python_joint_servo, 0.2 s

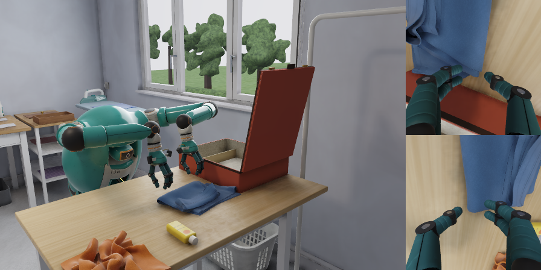R joints 123 55 -78 108 -91 85 -104, 519 -64 77, 20 1 -98, 98 8 20, 40, tips 0 -29 146, 12 28 147, -12 28 146. L joints 120 67 -77 116 -92 86 -96, 507 138 77, 21 2 -98, -97 -13 -21, 39, tips 0 29 145, 12 -28 147, -12 -28 146. Torso joints 332. Base. Camera 1547 -903 624, -66 71 -25, 73 68 -1
right.servo_j([2.155, 0.962, -1.364, 1.883, -1.592, 1.485, -1.816])
right.gripper.move(0.040)
right.move_thumb(0.000, -0.029, 0.146)
right.move_index(0.012, 0.028, 0.147)
right.move_middle(-0.012, 0.028, 0.146)
left.servo_j([2.100, 1.168, -1.336, 2.032, -1.601, 1.508, -1.667])
left.gripper.move(0.039)
left.move_thumb(0.000, 0.029, 0.145)
left.move_index(0.012, -0.028, 0.147)
left.move_middle(-0.012, -0.028, 0.146)
torso.move(0.332)
base.move(0.000, 0.000, 0.000)

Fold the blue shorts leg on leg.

right.servo_j([2.151, 0.966, -1.363, 1.898, -1.599, 1.478, -1.831])
right.move_index(0.012, 0.028, 0.146)
left.servo_j([2.096, 1.174, -1.334, 2.049, -1.607, 1.502, -1.677])
left.gripper.move(0.040)
